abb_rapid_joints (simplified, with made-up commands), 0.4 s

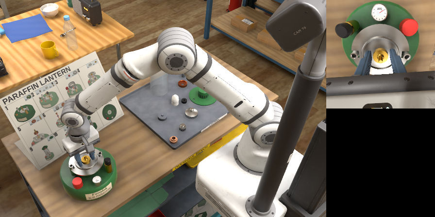R joints -52 41 91 0 48 53, 425 466 120, 0 0 -100, 2 100 0, 37. Torso joints 559. Base. Camera -321 721 1074, 56 -45 -69, -63 -78 0
MoveAbsJ [-51.9,41.4,90.8,0.0,47.8,53.0], v10, fine, tool0;
g_MoveTo 37.0;
Set_torso [558.6];
Set_base [0.0,0.0,0.0];

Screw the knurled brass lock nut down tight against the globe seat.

MoveAbsJ [-51.8,41.5,90.7,0.0,47.7,2.8], v10, fine, tool0;
Set_base [0.1,0.0,0.0];
